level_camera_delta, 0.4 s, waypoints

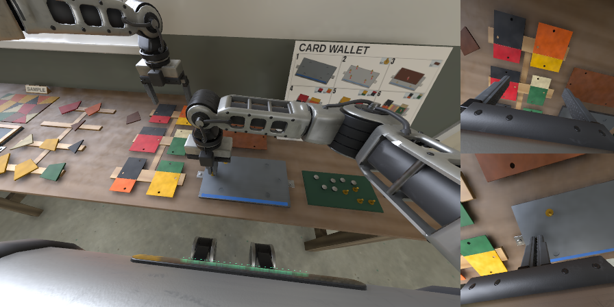R -53 402 231, -1 100 -8, 99 0 -11, 3. L -192 310 439, 0 100 0, 99 0 -11, 106. Base. Head 5 54. Camera 434, 0 81 59, 100 0 0

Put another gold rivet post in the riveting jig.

R500503501500500500497 L500500500 B500500500 E499500
